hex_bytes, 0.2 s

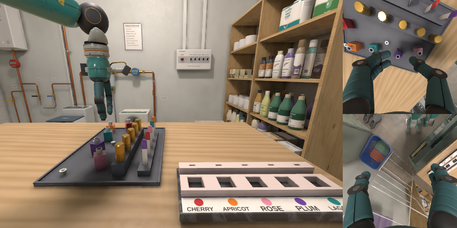R 347 -140 -130, 0 100 0, -70 0 71, 126, tips 0 -75 146, 12 74 147, -12 74 147. L -194 98 410, 0 100 1, 29 1 -96, 39, tips 0 29 146, 12 -27 147, -12 -27 147. Base. Head 45 14. Camera 236, 0 25 97, 100 0 0

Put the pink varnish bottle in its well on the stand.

8008008008008008000008008008008008008008008008007A99C490A7F58006EFB0A800800800800800800800800800800800800800800
